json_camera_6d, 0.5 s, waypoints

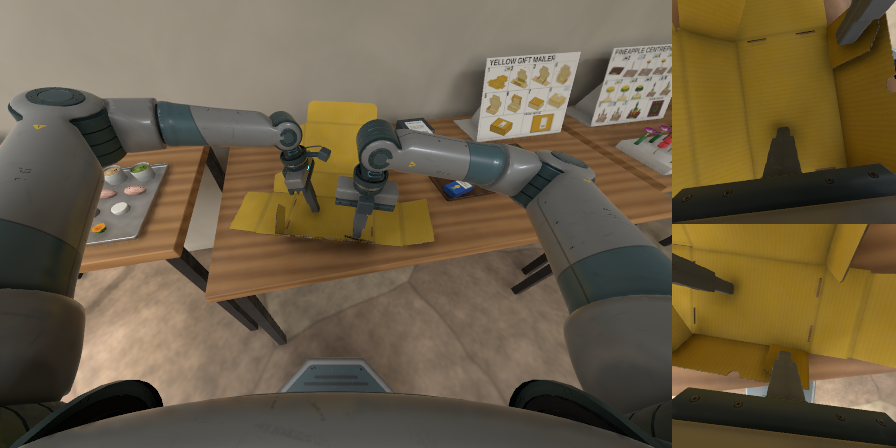R 57 21 601, -6 61 79, 99 13 -2, 0. L -66 -52 709, 21 62 75, -11 78 -62, 0. Base. Head 0 51. Camera 540, 0 -62 -78
{"right": {"position": [0.057, 0.021, 0.601], "rotation": [0.110, -0.779, 0.617, 0.992, 0.127, -0.017], "gripper": 0.000}, "left": {"position": [-0.066, -0.052, 0.709], "rotation": [0.973, -0.046, -0.227, -0.107, 0.780, -0.617], "gripper": 0.000}, "base": [0.000, 0.000, 0.000], "head": [0.000, 0.896]}

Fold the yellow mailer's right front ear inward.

{"right": {"position": [0.084, -0.015, 0.603], "rotation": [0.109, -0.778, 0.619, 0.983, 0.178, 0.051], "gripper": 0.000}, "left": {"position": [-0.066, -0.046, 0.714], "rotation": [0.972, -0.047, -0.228, -0.108, 0.776, -0.621], "gripper": 0.000}, "base": [0.000, 0.000, 0.000], "head": [0.001, 0.896]}
